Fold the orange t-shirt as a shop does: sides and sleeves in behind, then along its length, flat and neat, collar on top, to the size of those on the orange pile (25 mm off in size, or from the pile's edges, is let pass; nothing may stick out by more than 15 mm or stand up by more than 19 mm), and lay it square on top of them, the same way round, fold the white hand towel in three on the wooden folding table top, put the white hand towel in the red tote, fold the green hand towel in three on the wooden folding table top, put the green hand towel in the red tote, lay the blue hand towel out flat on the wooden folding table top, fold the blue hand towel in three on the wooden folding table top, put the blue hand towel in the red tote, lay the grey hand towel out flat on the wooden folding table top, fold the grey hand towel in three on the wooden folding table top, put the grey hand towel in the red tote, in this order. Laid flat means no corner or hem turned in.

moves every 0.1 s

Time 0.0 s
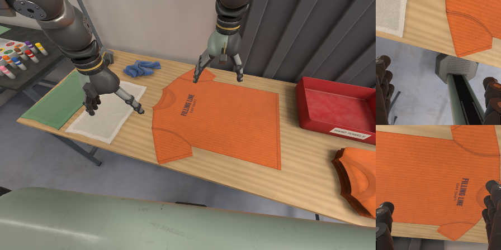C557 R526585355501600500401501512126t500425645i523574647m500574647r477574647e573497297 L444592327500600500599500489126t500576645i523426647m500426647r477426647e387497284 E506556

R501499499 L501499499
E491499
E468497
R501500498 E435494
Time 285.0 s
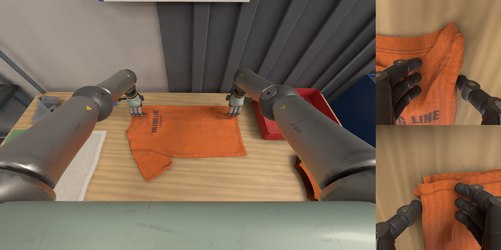C558 R567684395499599510499510401047t500467645i523531647m500532647r477531647e563579316 L426684396500599511500489599048t500533645i523469647m500468647r477468647e435580316 E500557

R501488496 L501488495
R500486495 L500484496
R500481496 L500481496
R501480494 L500480494
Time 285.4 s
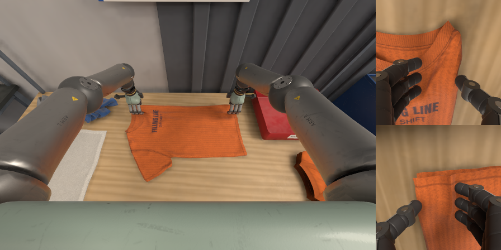C558 R567679395499599510499510401047t500467645i523531647m500532647r477531647e568572318 L426679396500599511500489599048t500533645i523469647m500468647r477468647e429573318 E500557

R501482487498500500500 L499482487498500500500
R501487479496500500500 L498486479497500500500e479488499
R501489475496500500500 L499489475496500500500
R502489476496500500500 L498490475496500500500
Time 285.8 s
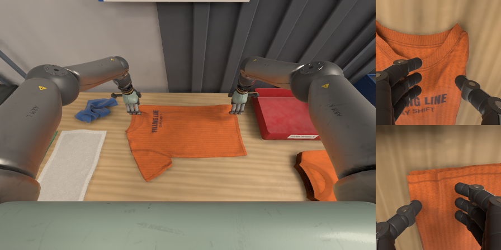C558 R568673389499600507500507400047t500467645i523531647m500532647r477531647e579563318 L426673389500600507500493600048t500533645i523469647m500468647r477468647e418565317 E500557

R502490477496500499500e513493497 L499490477496500500500
R501491479496500500500 L499490479496500500500
R501492481497500500500 L499492482496501500500
R501493485498500500500 L499493485
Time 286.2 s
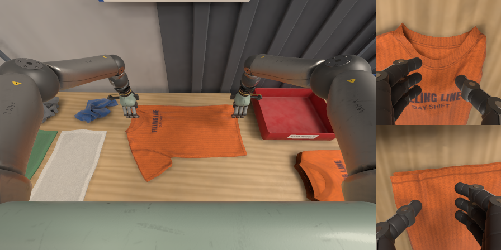C558 R568669380500600502500502400047t500467645i523531647m500532647r477531647e587558316 L425669381500600502501498600048t500533645i523469647m500468647r477468647e410560316 E500557

R501496490498500500500 L500496490498500500500
hold
hold
hold
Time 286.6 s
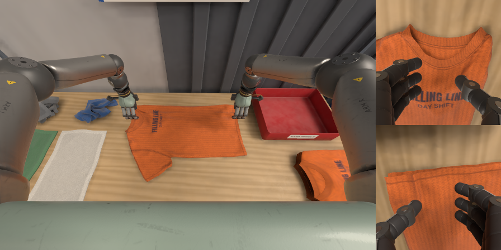C558 R568668378500600500500500400047t500467645i523532647m500532647r477531647e588558316 L425669379500600500501500600048t500533645i523469647m500468647r477468647e409559315 E500557

B499500500
B491501500
B476502500
B461503499
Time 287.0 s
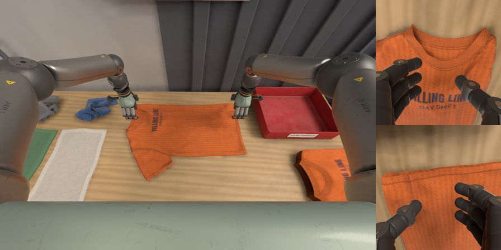C558 R568669376500600499500499400047t500467645i523531647m500532647r477531647e588557313 L425669377500600499501501600048t500533645i523469647m500468647r477468647e408558312 E500557

B451503499
B448503499
B452503499
L500502502500500500500 B463503499
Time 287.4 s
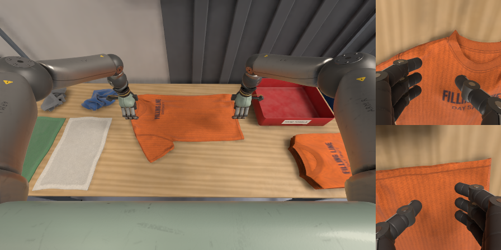C557 R568667379500600500500500400048t500467645i523532647m500532647r477531647e589557318 L425668380500600501501499600048t500533645i523469647m500468647r477468647e408559317 E500557

R500504505 B479502500
hold
hold
hold
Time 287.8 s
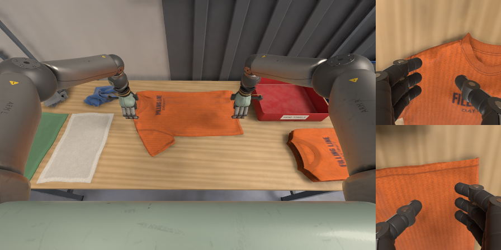C558 R568669379500600500500500400048t500467645i523532647m500532647r477531647e587558317 L425669380500600500501500600048t500533645i523469647m500468647r477468647e410559316 E500557

hold
L500495493
L500496494
hold
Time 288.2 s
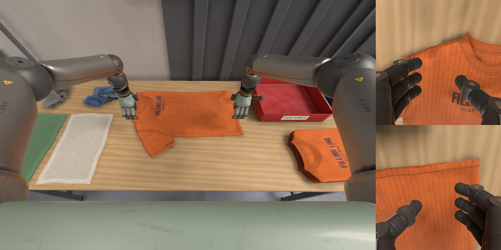C558 R568668378500600500500500400048t500467645i523532647m500532647r477531647e588557316 L425668379500600501501499600048t500533645i523469647m500468647r477468647e407559315 E500557

hold
hold
hold
R501503498 L502503497
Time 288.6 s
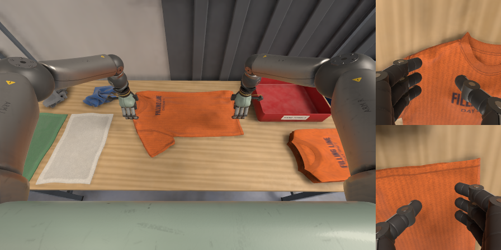C558 R568669378500600500500500400048t500467645i523532647m500532647r477531647e588558316 L425669379500600500501500600048t500533645i523469647m500468647r477468647e408559315 E500557

R502507499 L505507496
R503512500 L507512496
R503515502 L507514497
R504516502 L507516497
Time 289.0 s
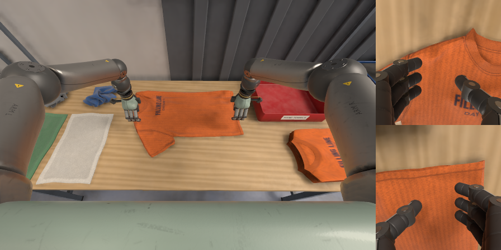C558 R569674379500600500500500400048t500467645i523532647m500532647r477531647e585562317 L427674378500600500501500600048t500533645i523469647m500468647r477468647e410562316 E500557

R504516501 L508516497
R503517501 L507517496
R503517500 L506517497
R502516500 L504517497
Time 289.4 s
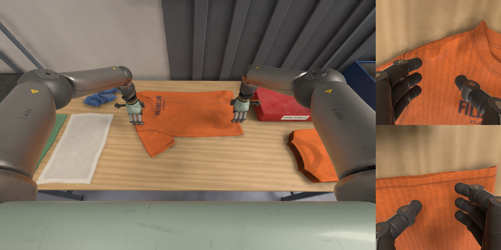C558 R571682380500600500500500400048t500467645i523532647m500532647r477531647e580568317 L430682377500600500501500600048t500533645i523469647m500468647r477468647e415568316 E500557

R501515499 L503515498
R500514498 L502513498
R500511498 L500511498
L500506498
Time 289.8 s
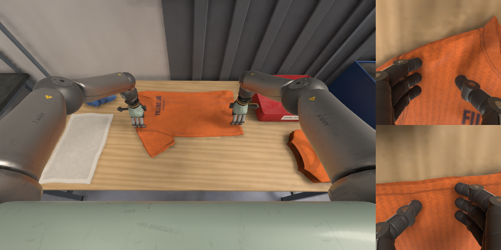C558 R571688381500600500500500400048t500467645i523532647m500532647r477531647e575575316 L431688377500600500501500600048t500533645i523469647m500468647r477468647e418573316 E500557

R500500497
hold
hold
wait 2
R501499496
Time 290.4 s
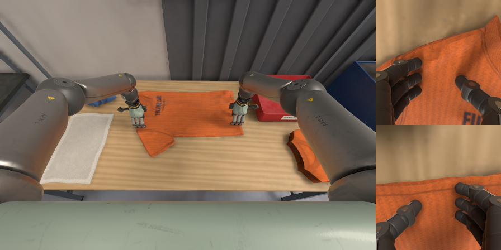C558 R571689381500600500500500400048t500467645i523532647m500532647r477531647e575575316 L431689377500600500501500600048t500533645i523469647m500468647r477468647e419573316 E500557

hold
hold
R500498497
hold
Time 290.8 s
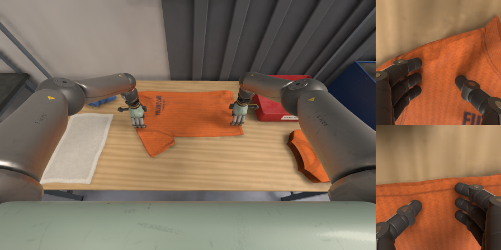C558 R571689380500600500500500400048t500467645i523532647m500532647r477531647e576575316 L431689377500600500501500600048t500533645i523469647m500468647r477468647e419573316 E500557

L499499497
R500500498 L499500497
R500501498 L500501498
R500502497 L501502498
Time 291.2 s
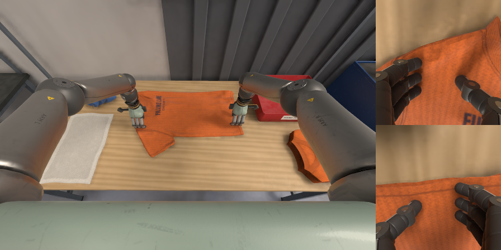C558 R571689380500600500500500400048t500467645i523532647m500532647r477531647e575575316 L431689377500600500501500600048t500533645i523469647m500468647r477468647e419573316 E500557

R500502497 L500502498
R500502497 L500501498
R500502497 L500502498
Rr500501500 Li500500499
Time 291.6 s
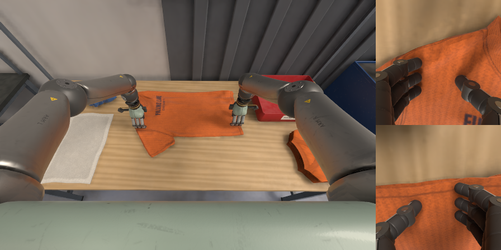C558 R571690381500600500499500400047t500467645i523531646m500531646r477531647e574576316 L431690378500600500501500600047t500533645i523469647m500468647r477468647e420574316 E500557

Ri500501500 Lr500501500
hold
Rm500501500 Li500499500
hold
Rr500502500
Ri500502501m500502501
Li500500501
Rt500502500i500500501m500499500r500499500 Lt500498500i500501501m500502500r500502500
Rt500505500i500496500m500495500r500496500 Lt500495500i500504500m500505500r500505500
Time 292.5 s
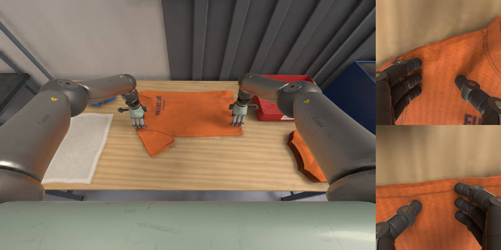C558 R571690381500600500500500400046t500467645i523531646m500531646r477531646e574576316 L431690378500600500501500600047t500533645i523469647m500469647r477469646e420574316 E500557

Ri500495500 Li500505500
R500502498t500505500i500495500m500495500r500496500 Lt500495500i500505500m500505500r500505500
Rt500505500i500495500m500495500r500496500 Lt500495500i500505500m500505500r500505500
Rt500505500i500495500r500496500 Lt500495500i500505500m500505500r500505500
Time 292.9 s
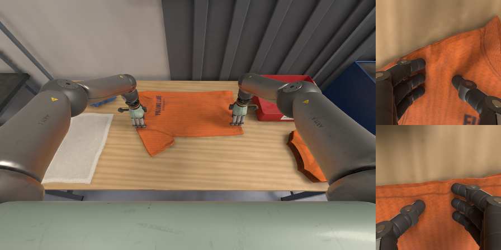C558 R571690381500600499500499400037t500472645i523527646m500526646r477527646e574577316 L431690378500600500501500600038t500529645i523473646m500473647r477473646e420574316 E500557

Rt500505500m500496500r500496500 Lt500495500i500505500m500505500r500505500
Rt500505500i500496500m500496500r500496500 Lt500495500i500504500m500505500r500505500
Rt500505500i500496500m500496500r500496500 L500502498t500495500i500504500m500505500r500505500
R500501498t500505500i500496500m500496500r500496500 Lt500495500i500504500m500505500r500505500
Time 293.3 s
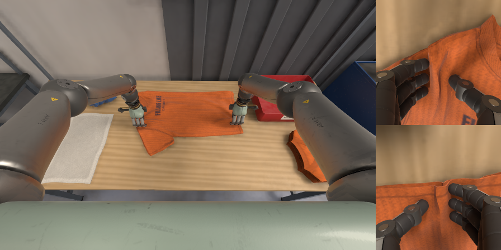C558 R571690381500600500500500400027t500477645i523522646m500522646r477522646e574577316 L431690378500600501501499600026t500524645i523479646m500480646r477480646e420574316 E500557

Rt500505500i500496501m500496501r500496501 Lt500495500i500504500m500505500r500505500
Rt500505500i500496501m500496501r500496501 Lt500495500i500504500m500504500r500505500
R500502498t500505500i500496500m500496500r500496500 Lt500495500i500504500m500504500r500505500
Rt500505500i500495500m500494500r500495500 Lt500495500i500504500m500504500r500505500
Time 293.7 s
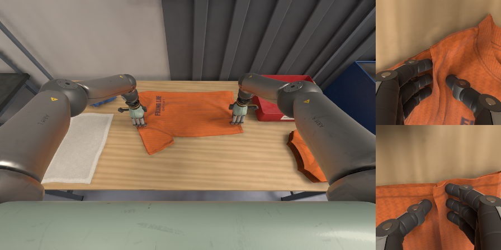C558 R571690381500600500500500400018t500482645i523518646m500517647r477518647e574576316 L431690378500600501501499600017t500519645i523483646m500485646r477485646e420574316 E500557

Rt500505500i500495500r500495500 Lt500495500i500504500m500504500r500505500
R500501498t500505500i500496500m500495500r500495500 Lt500495500i500504500m500504500r500505500
Rt500506500i500495500m500495500r500495500 Lt500495500i500504500m500504500r500505500
Rt500506500m500495500r500495500 Lt500495500i500504500m500504500r500505500
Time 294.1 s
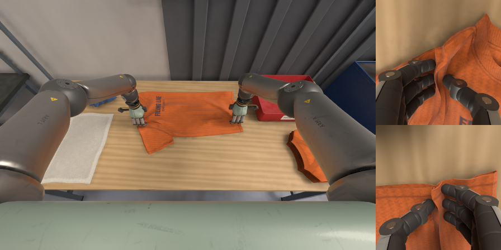C558 R571690381500600500500500400009t500486645i523513646m500513647r477514647e574576316 L431690378500600501501499600009t500515645i523487646m500488646r477489647e420574316 E500557

R500502498t500506499i500496500m500495500r500495500 Lt500495500i500504500m500504500r500505500
Rt500506499i500496500m500495500r500495500 L500501497t500495500i500504500m500504500r500505500
Rt500506500i500496501m500495500r500495500 Lt500494500i500504500m500505500r500506500
Rt500504500i500496501m500494500r500495500 L500502497t500499499i500504500m500505500r500506499
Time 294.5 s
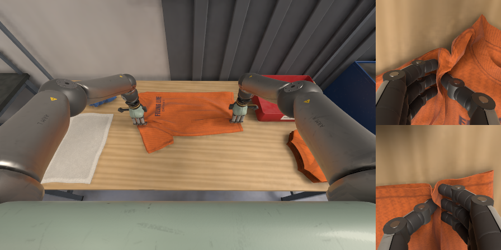C558 R571690381500600500500500400002t500490646i523508647m500509647r477508647e574576316 L431689378500600501501499600003t500512646i523492647m500492647r477494648e420574316 E500557

Rt500501499i500495500m500499499r500494500 Li500505500m500506499r500507499
R500502497i500494500r500494500 Li500505500m500507499
Ri500494499r500493499 Li500505500m500507499
R501501498t500507498i500498499m500496499r500498499 Lt500498499i500506499m500502499
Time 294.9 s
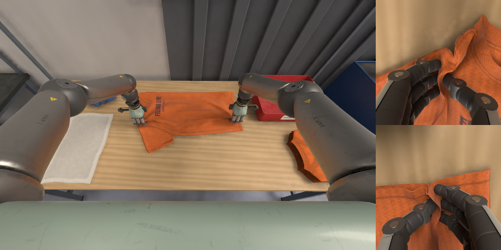C558 R571690381500600500500500400003t500489646i523503647m500509647r477503647e574576317 L431689378500600501501499600002t500515646i523496647m500495648r477498647e420574317 E500557

Rt500512495i500497498m500493498r500496497 Lt500493497i500503498m500504498r500504498
R500502498t500517492i500495497m500490497r500494496 Lt500487495i500505497m500507497r500507497
Rt500517492 Lt500482493i500506497m500509496r500509496
L499501498i500506497r500509496
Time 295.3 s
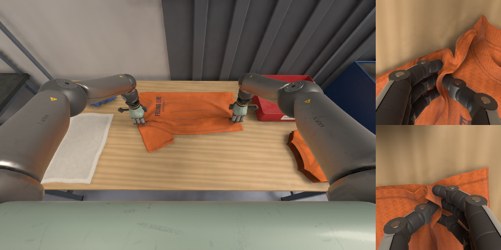C558 R571690381500600500500500400001t500491645i523501645m500510647r477500645e574576316 L431689378500600501501499600002t500514645i523497646m500495647r477499647e420574316 E500557

hold
Rm500489496 L500502498m500510496
L500502497
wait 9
R500502497
hold
hold
L500503497
hold
L500502497
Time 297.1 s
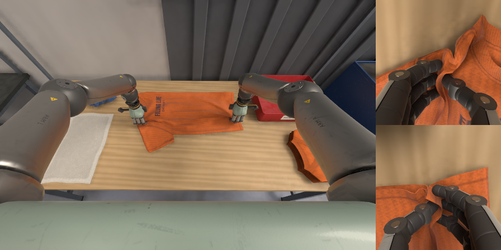C558 R571690381500600500500500400001t500491645i523501645m500510647r477500645e574576316 L431689378500600501501499600002t500513645i523497646m500494647r477499647e420574316 E500557

hold
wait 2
R501493497 L499494498
R501484496 L499485499499499500500
R501475496i500497498 L499476500t500484492
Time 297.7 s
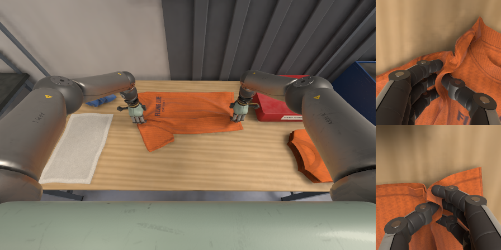C558 R571686380500600500500500400001t500492645i523500645m500511647r477499644e578573316 L431686378500600500500500600002t500513645i523497646m500494648r477500647e418572316 E500557

R501470495 L499471499
R501467494 L499468498i500506497
R501466495 L499466498
R501466496 L498466499
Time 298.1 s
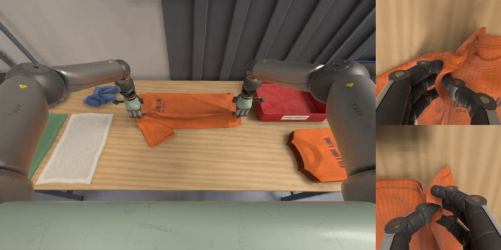C558 R572672379500600500500500400001t500492645i523499644m500511647r477499644e587562316 L431672378500600500500500600002t500513645i523497646m500494648r477500647e412563316 E500557

R501467497 L499467499
R501467497 L499467498
R501467496 L499466498
R501468496 L499468498
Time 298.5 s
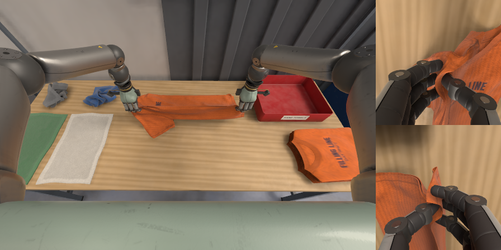C558 R572658378500600500500500400001t500493645i523499644m500511647r477499644e593552314 L430658378500600500500500600002t500513645i523497646m500494648r477500647e406554315 E500557

R501470497 L499470498
R501474497 L499475498
R500479498 L500479498
R500488498 L500488498
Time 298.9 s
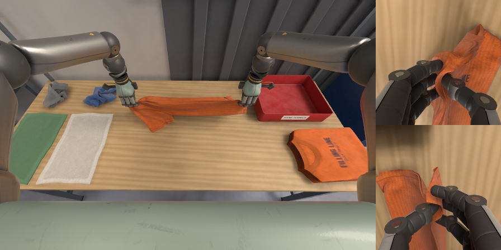C558 R572648377500600500500500400001t500493645i523499644m500511647r477499644e596546313 L430648378500600500500500600002t500513645i523497646m500494648r477500647e404547314 E500557

hold
hold
hold
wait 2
R500499499
